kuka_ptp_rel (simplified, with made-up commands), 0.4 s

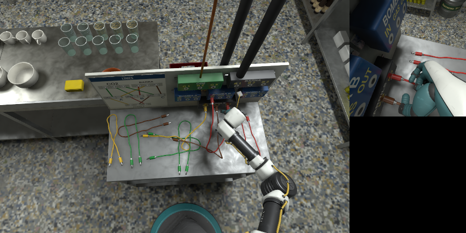R joints 0 57 86 33 -79 147, 402 -648 956, 62 -1 -79, -60 -65 -46, 15, tips 17 27 106, 17 70 107, 6 44 75, -10 40 67, -22 39 60. Torso joints 444. Base. Camera 276 -159 2003, 26 -24 -93, -69 -73 -1

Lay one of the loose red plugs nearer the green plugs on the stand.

PTP_REL {A1 -17.24, A2 3.95, A3 8.46, A4 -15.37, A5 -9.34, A6 8.41}
GRIP(13.8)
SET_index({index_x 0.7, index_y -1.5, index_z 0.1})
SET_ring({ring_x 0.0, ring_y -0.1, ring_z -0.9})
SET_base({forward 0.1, left 0.2, turn_left 0.07})
